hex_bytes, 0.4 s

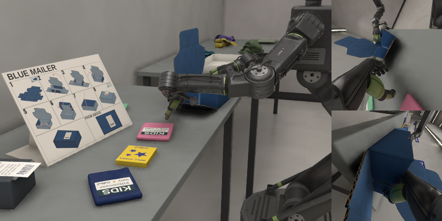R 220 416 1797, -79 49 37, -42 -1 -91, 0, tips 14 43 122, 21 55 121, 4 56 118, -12 73 122, -28 75 109. L 19 424 1347, -27 87 41, -51 23 -83, 57, tips 15 -11 125, 21 -83 125, 4 -83 125, -12 -83 122, -27 -86 109. Base. Camera 466, 0 30 95, 100 1 0

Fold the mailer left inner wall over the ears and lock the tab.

800800800800800800FFF8008008008008008008008008008008008008008008007E05E485680780280B6A0800800800800800800800800800800800800800800800800800800
